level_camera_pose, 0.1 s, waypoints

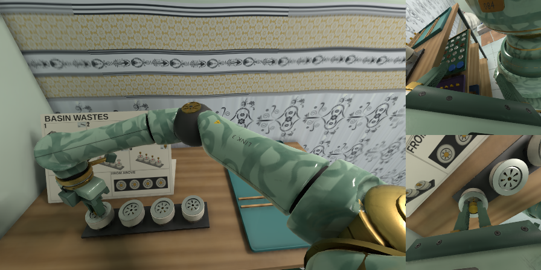R -299 430 279, 0 100 0, 93 0 -37, 19. L -142 524 9, 84 45 30, -6 63 -77, 110. Base. Head -43 33. Camera 506, 0 54 84, 100 0 0
R425607320500600500593500463019 L465631252584545530494563423110 B500500500 E500500

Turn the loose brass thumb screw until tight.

R425608320500600500593500464029 L465631252584545531493564423110 E500502
